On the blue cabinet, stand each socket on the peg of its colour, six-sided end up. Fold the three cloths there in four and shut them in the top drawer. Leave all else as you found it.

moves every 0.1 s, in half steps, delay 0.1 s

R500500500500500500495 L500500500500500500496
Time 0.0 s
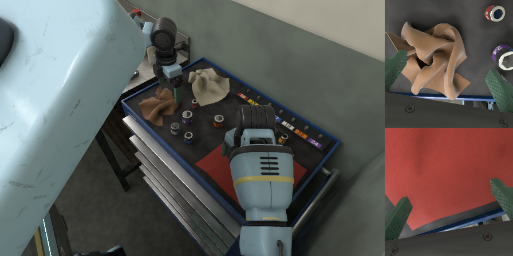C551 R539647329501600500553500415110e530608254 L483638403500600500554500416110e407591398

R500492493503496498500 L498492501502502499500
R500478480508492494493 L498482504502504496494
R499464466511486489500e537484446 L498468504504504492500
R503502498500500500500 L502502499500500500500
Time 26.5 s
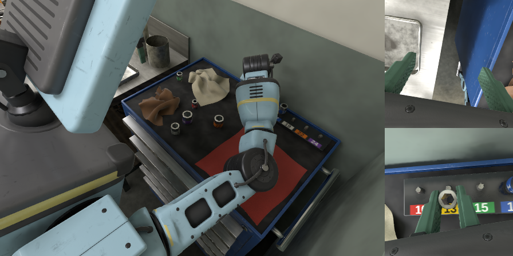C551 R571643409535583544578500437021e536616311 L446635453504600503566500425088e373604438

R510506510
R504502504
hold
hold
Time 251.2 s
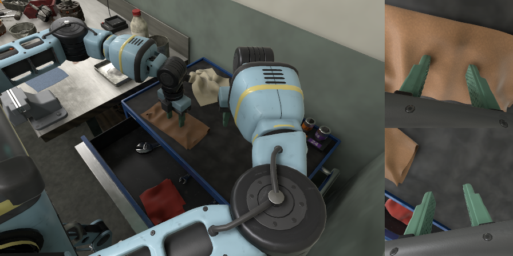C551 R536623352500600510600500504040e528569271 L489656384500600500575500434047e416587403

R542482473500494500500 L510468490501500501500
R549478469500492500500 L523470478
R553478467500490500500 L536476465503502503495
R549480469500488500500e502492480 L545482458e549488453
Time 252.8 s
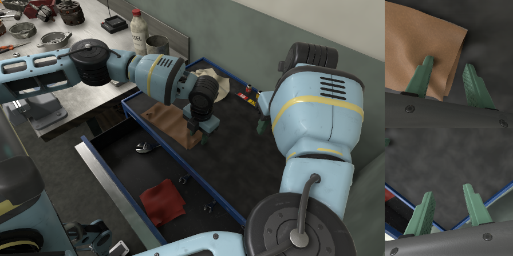C551 R555614339498599510599500517040e530567262 L510657365496600504573505432042e437590378

hold
L500502500500500500497
hold
hold
hold
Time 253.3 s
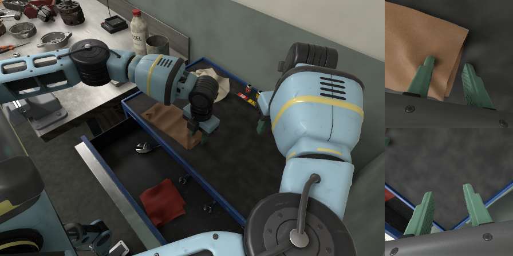C551 R555614339498599510599500517040e530567262 L510657365496600504573505432039e437590378

hold
L500504500
L500506500500500500496
hold
R501500501 L499506501
L499506501501500501495
hold
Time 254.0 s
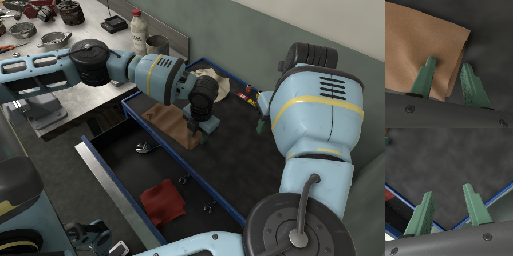C551 R555614339498599510599500517040e530567262 L510657365497600503573505432035e437590378

L499506501500500500497
hold
L500506500500500500496
L500506500
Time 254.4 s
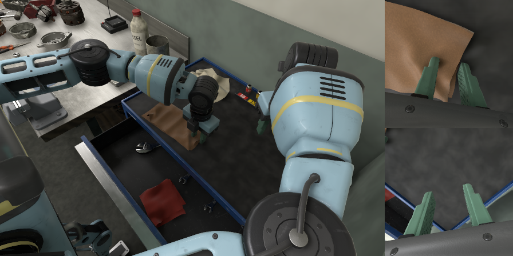C551 R555614339498599510599500517040e530567262 L509657365496600504573505432025e437590378

hold
hold
L500506500500500500494
L499506501
L497506503500500500494
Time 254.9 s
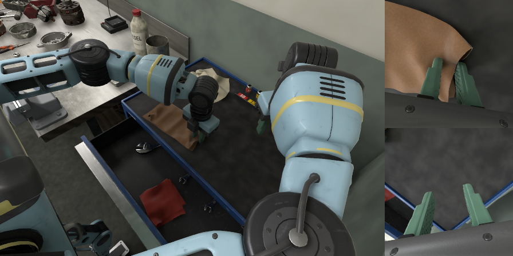C551 R555614339498599510599500517040e530567262 L509657365496600504573506432020e437590378

L496506504
L496506504500502500495
L495506506
R500500500 L495506506499500501496
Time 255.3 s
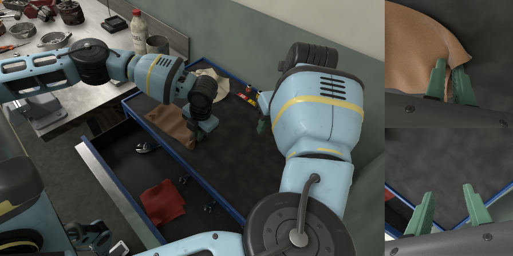C551 R555614339498599510599500517040e530567262 L509657366496600504573506432011e437590380

L495506506
L494508503
hold
hold
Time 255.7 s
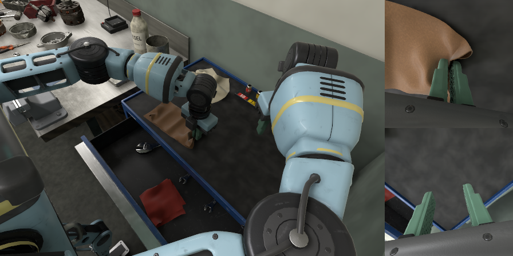C551 R555614339498599510599500517040e530567262 L508657367496600504573506432005e436590380

L499508501
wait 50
L499500501
L497490503
L496476504500500500495
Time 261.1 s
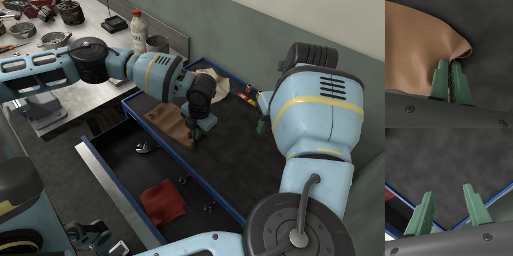C551 R555614339498599510599500517040e530567262 L508657367495600503573506432004e436590381

L496464504e493472510
L492454506e492466512
L490448507
L489444512500502500500
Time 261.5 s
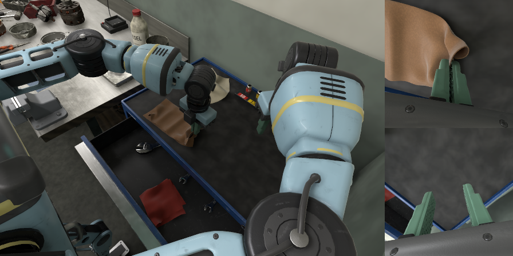C551 R555614339498599510599500517040e530567262 L506648368496600504573505432002e434583384

L485446513499502499500
L483444515499502499500
L482444516
L481446515499502499500
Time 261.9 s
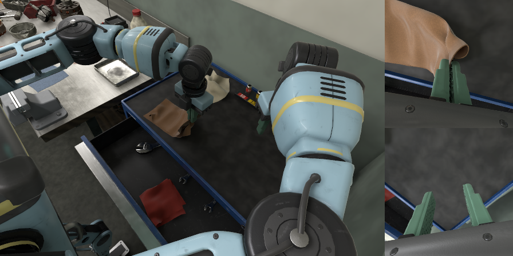C551 R555614339498599510599500517040e530567262 L503635371497600503572504431002e430577389

L481446512499502499500e481466518
L483444509499504501500
L487444505
L487442499499502499500
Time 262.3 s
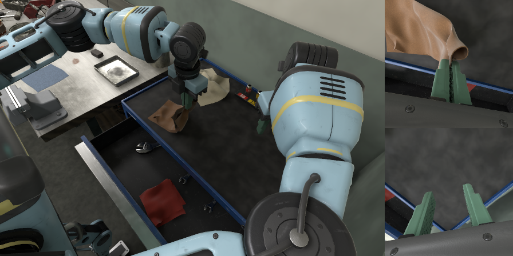C551 R555614339498599510599500517040e530567262 L499623373498600502571503429002e426570391

L487440496499502499500
L484436493499502499500
L483432489499502499500e487464499
L480434484e486460498
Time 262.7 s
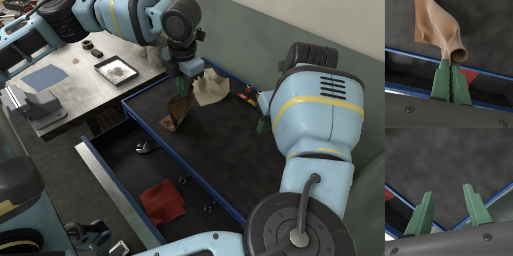C551 R555614339498599510599500517040e530567262 L496609372499600501570502428002e423563392

L477440481499502501500e484462496
L474450481497504500500e484474502
L474458478499504499500
L474478475
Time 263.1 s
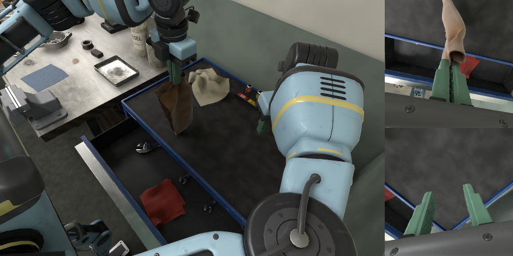C551 R555614339498599510599500517040e530567262 L491596368500600500568500427002e420556392

L474490473
L471494464
L467498456
L466500449
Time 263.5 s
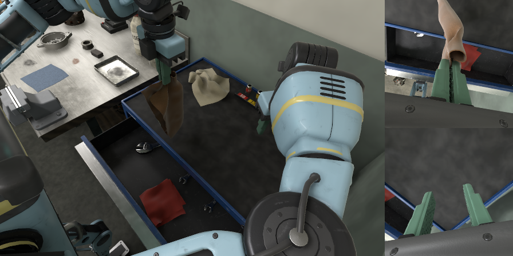C551 R555614339498599510599500517040e530567262 L485593361500600500568500427002e417555394

L466500443e493486499
L466498443
L467500444
L470504447
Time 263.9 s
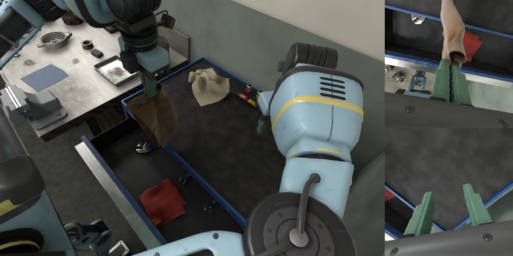C551 R555614339498599510599500517040e530567262 L477593349500600500568500427002e417552393

L473510453
L478512460
L482514467
L486514474
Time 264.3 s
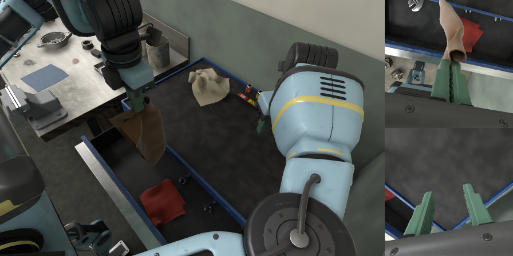C551 R555614339498599510599500517040e530567262 L472595339500600500568500427002e418552391

L491510483
L496504493
hold
L500500500
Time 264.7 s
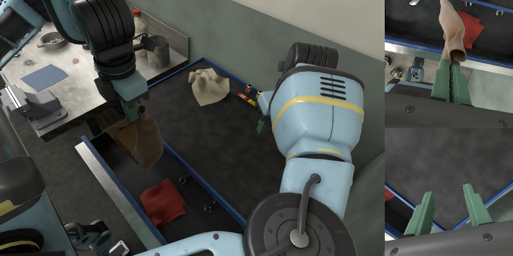C551 R555614339498599510599500517040e530567262 L470597335500600500568500426002e418552391

hold
hold
hold
hold
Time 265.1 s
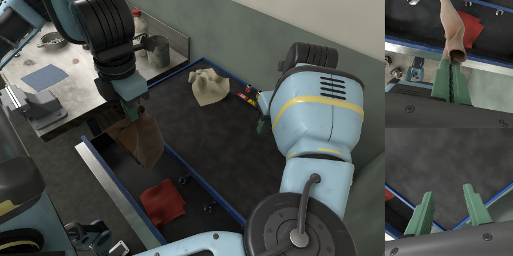C551 R555614339498599510599500517040e530567262 L470597335500600500568500426002e418552391

hold
hold
hold
hold
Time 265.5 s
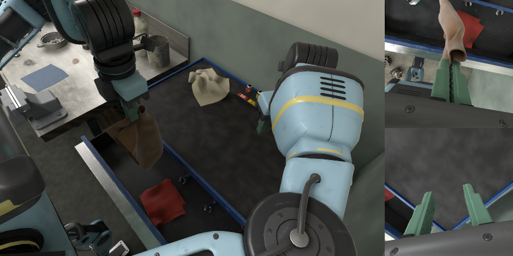C551 R555614339498599510599500517040e530567262 L470597335500600500568500426002e418552391

hold
hold
hold
hold
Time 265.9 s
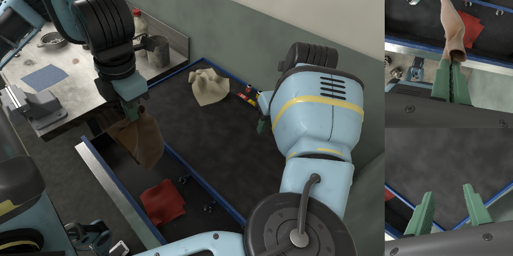C551 R555614339498599510599500517040e530567262 L470597335500600500568500426002e418552391

hold
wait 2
L500492506
L502484513
L502474521
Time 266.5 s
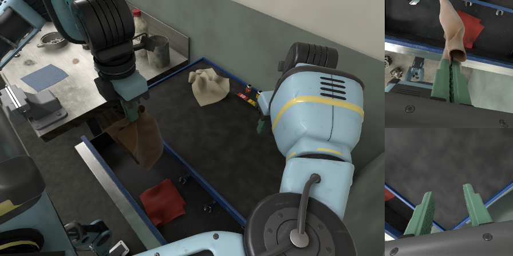C551 R555614339498599510599500517040e530567262 L470596336500600500568500426002e418551391

L501466528
L501456537
L501454545e476480508
L502456551
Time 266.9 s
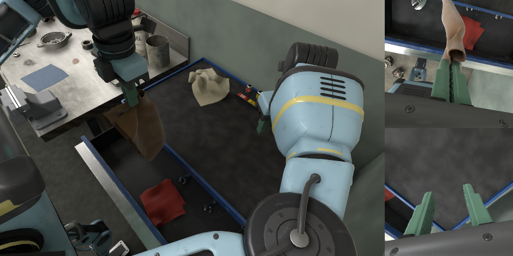C551 R555614339498599510599500517040e530567262 L470587343500600500568500426002e413548393

L502460554e473480508
L500470555e471478508
L500478555e471484511
L500486558e474492514
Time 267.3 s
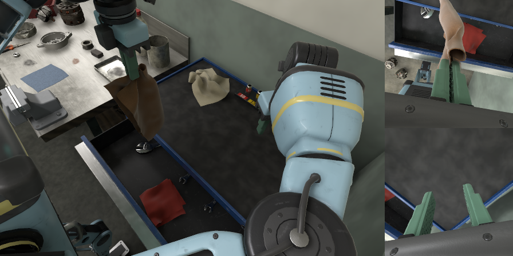C551 R555614339498599510599500517040e530567262 L471580354500600500568500426002e409545394

L499488562e471486511
L499490565e472492512
L498490567e479504516
L498492569e479506516
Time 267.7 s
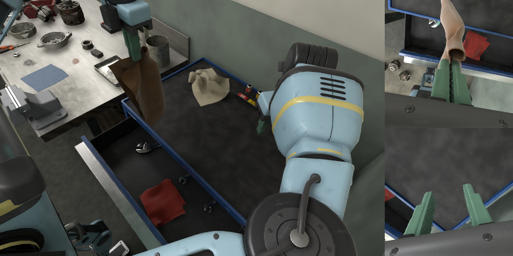C551 R555614339498599510599500517040e530567262 L470577369500600500568500426002e402543398

L498498569e481500512
L496492568e478490506
L495494569e482496508
L496496568
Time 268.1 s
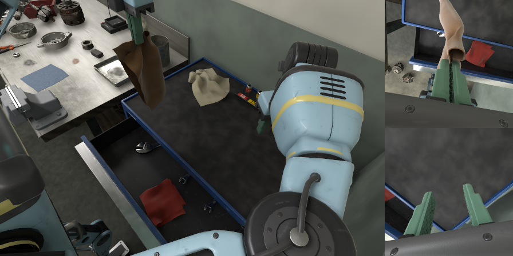C551 R555614339498599510599500517040e530568262 L469576385500600500568500426002e397543401

L496498568
L494506574
L493508578
L492516572
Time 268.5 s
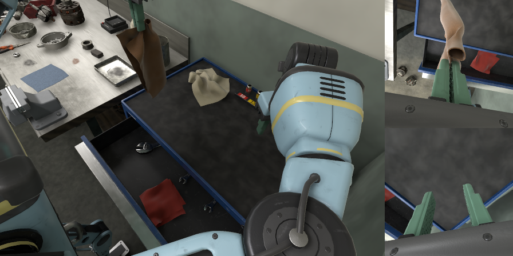C551 R555614339498599510599500517040e530567262 L468576401500600500568500426002e395546404

L493522562
L497532538504500504500e497508506
L503540511510500507500e504506501
L512552490513502509500e516510498
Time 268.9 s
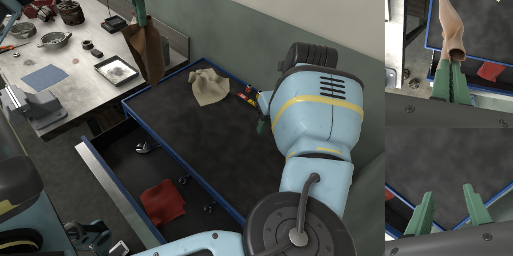C551 R555614340498599510599500517040e530567262 L467582412498600502568503427002e395549405

L518562481512500511500
L521564478510500510500
L523560475506500505500
L523554472503500503500
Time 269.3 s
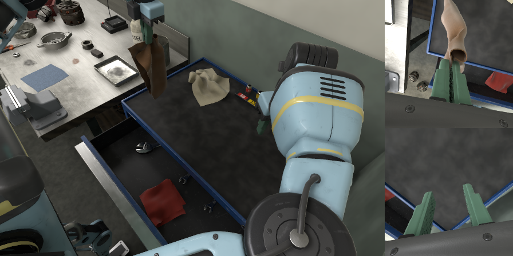C551 R555614339498599510599500517040e530567262 L471595408490599510567514427002e401553405

L526552469
L530550468
L533550465
L533548465e533514485
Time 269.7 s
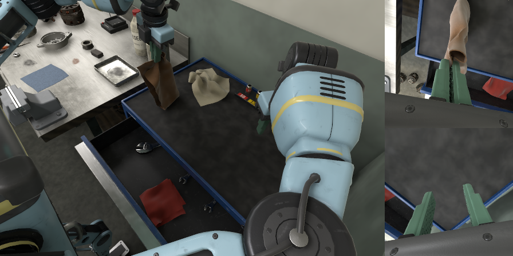C551 R555614339498599510599500517040e530567262 L477607401489599511567515427002e408558403

L534546464
L534546461
L533546462
L534546464
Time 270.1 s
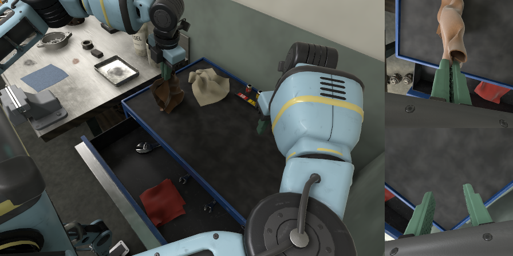C551 R555614339498599510599500517040e530567262 L485618392489599511567515427002e416562399

L534546464
L533546462
L534544464
L534544464
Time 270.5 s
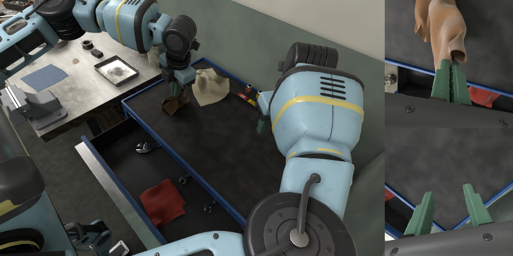C551 R555614339498599510599500517040e530567262 L492628384489599511567515427002e424569393

L534544464
L536544462
L534542461
L534542461
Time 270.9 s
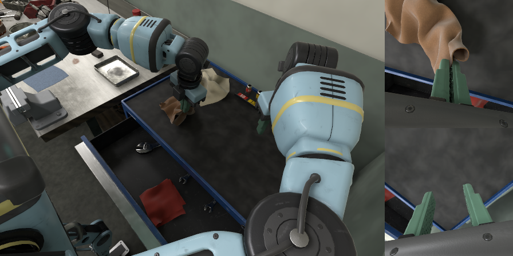C551 R555614339498599510599500517040e530567262 L500638376489599511567515427002e432575385

L536542462
L534544464
L533542465
L529536469
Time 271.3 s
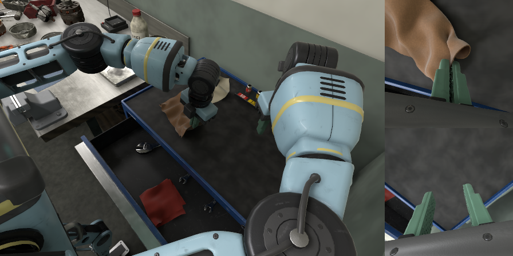C551 R555614339498599510599500517040e530567262 L507647368489599511567515427002e439583375

L522530474
L516522483
L511514488
L505508494
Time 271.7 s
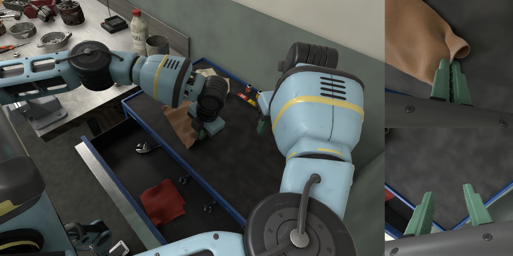C551 R555614339498599510599500517040e530567262 L512653363489599511567515427002e443588367

hold
hold
hold
L501494499499504499500
L501488499499508499500
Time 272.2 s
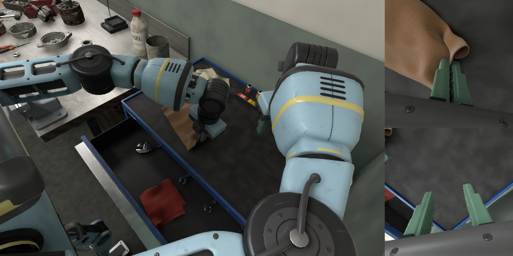C551 R555614339498599510599500517040e530567262 L512654362490599511566515427002e442588367

L500482500499514499500
L500478500496520499500
L501470501494524497500
L500464503494526497500
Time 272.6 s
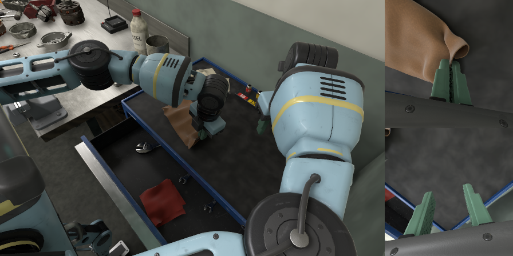C551 R555614339498599510599500517040e530567262 L513650362492599510559513420002e442586369

L497460509494518497500
L495460511493508496500
L491460522493502496500
L487460529491500495500
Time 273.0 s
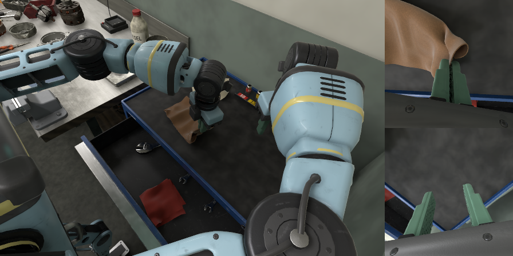C551 R555614339498599510599500517040e530567262 L512640364497600506548507413002e438580377

L483466533491500495500
L481470537491500497500e469480539
L481476537491500497500
L481480537491500495500
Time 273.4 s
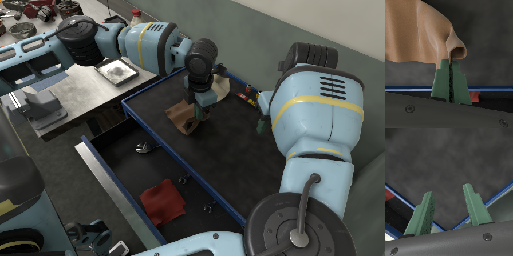C551 R555614339498599510599500517040e530567262 L508633372500600500548500413002e432576386

L480486539489500495500
L479488543489500495500
L477492545491500495500
L477496542491502495500
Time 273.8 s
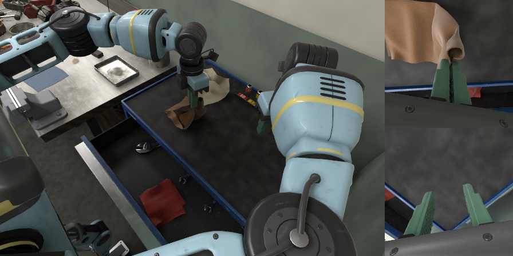C551 R555614339498599510599500517040e530567262 L504630381504600492548491413002e424576395

L479502540490500496500
L479508540489500495500
L479512540489500495500
L479516540491500495500e467510527
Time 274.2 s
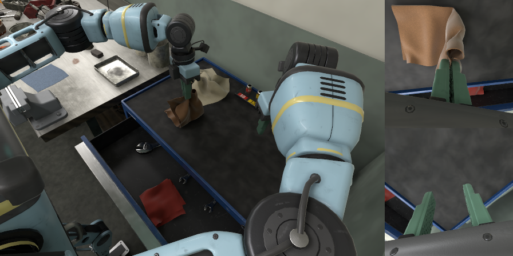C551 R555614339498599510599500517040e530567262 L499631390508598484547482414002e417580403

L480520539491500495500
L481520537490500493500
L481526535490500496500
L483528530490500496500
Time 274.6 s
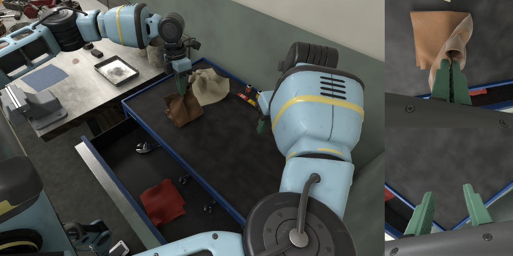C551 R555614339498599510599500517040e530567262 L494635399512597477547474415002e410583407

L488524524493500496500
L489522520496500496500
L492518514497500497500
L493514510496500499500
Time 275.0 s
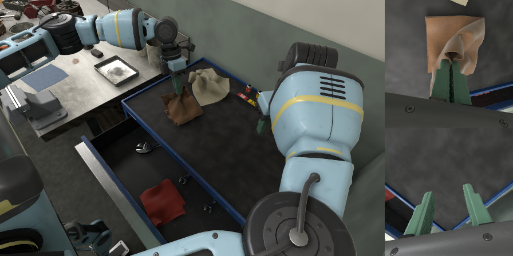C551 R555614339498599510599500517040e530567262 L491641404515595473546469417002e406588410

L499506504
hold
hold
hold
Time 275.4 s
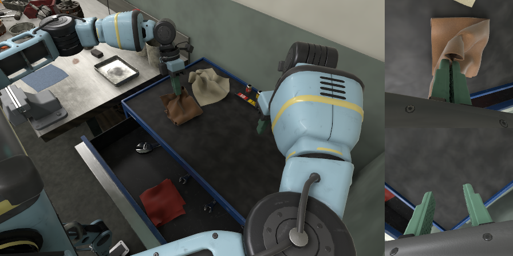C551 R555614339498599510599500517040e530567262 L491642405515595471546468417002e406588410

L497504503499500499500
L493510507
L490516510496498499500
L489522512493498496500
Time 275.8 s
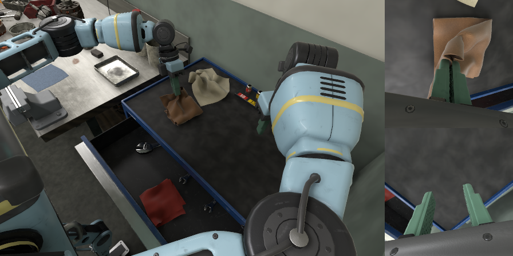C551 R555614339498599510599500517040e530567262 L490644406516594470546466418002e405590411

L493528510491498495500
L496530504491498495500
L499530499493496496500
L501526496493496496500e494512503
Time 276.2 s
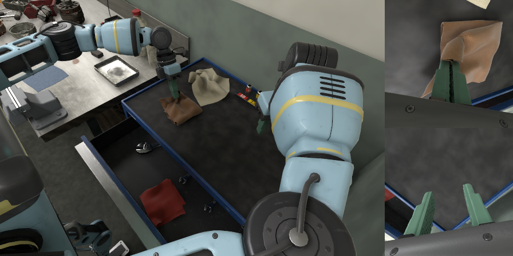C551 R555614339498599510599500517040e530567262 L488650407520591465546460421002e402595412

L504520493
L504512493497498497500
L504506496
hold
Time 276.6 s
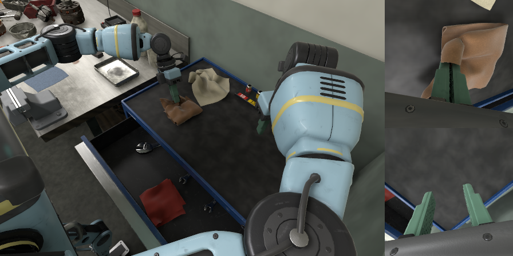C551 R555614339498599510599500517040e530567262 L489653406522590463547457423002e402596412

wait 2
L501494499500498500500
L503488497500496500500
L504482496500492500500
L507478493500488500500
